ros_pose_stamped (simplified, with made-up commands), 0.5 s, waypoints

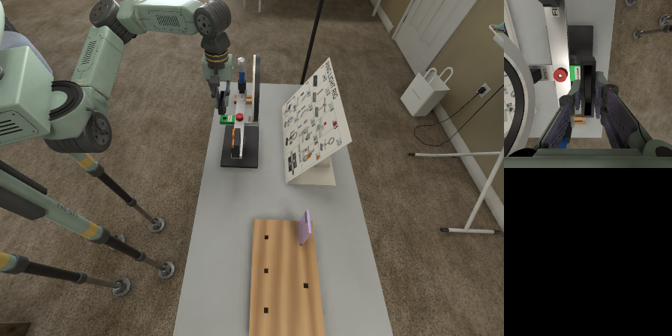R 624 46 969, -1 0 -100, -90 43 1, 17. Base. Camera 473 -536 1475, 23 49 -84, 92 -40 2
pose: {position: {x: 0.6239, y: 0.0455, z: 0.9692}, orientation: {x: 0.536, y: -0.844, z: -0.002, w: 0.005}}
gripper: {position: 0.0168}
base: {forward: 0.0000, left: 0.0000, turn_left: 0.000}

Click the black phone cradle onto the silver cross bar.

pose: {position: {x: 0.6279, y: 0.0487, z: 0.9560}, orientation: {x: 0.535, y: -0.845, z: -0.001, w: 0.001}}
gripper: {position: 0.0003}
base: {forward: -0.0001, left: 0.0000, turn_left: 0.000}
